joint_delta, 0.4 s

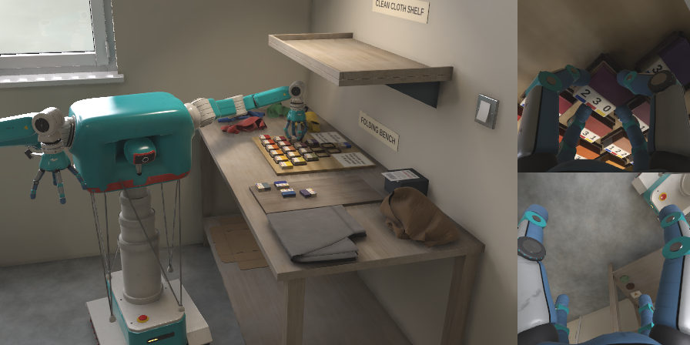R joints 87 81 -55 112 108 -102 -35, 419 -317 956, 0 1 -100, 0 100 1, 126, tips 0 -73 123, 72 0 123, 0 72 123, -72 0 123. L joints -55 53 79 89 -102 109 27, -12 745 847, 1 0 -100, 23 97 0, 41, tips 0 27 123, 27 0 123, 0 -28 123, -28 0 123. Torso joints 296. Base. Camera 1997 -448 1623, -83 41 -38, 44 90 1

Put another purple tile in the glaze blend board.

L505496486499495491496486t500490497i485500495m500515495r515500495 B500500500
